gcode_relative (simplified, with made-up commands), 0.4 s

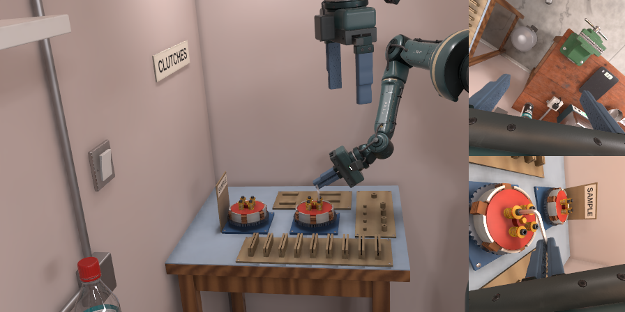R 364 -459 109, 82 -25 -51, 50 -10 86, 4. L 517 213 537, 0 0 -100, 0 100 0, 110. Base. Camera 823 1021 724, -14 -94 -31, -98 18 -9

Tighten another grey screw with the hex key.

T1 G91 G1 X-3.8 Y1.6 Z-0.3 A-0.1 B-0.2 C-3.9 S0.0
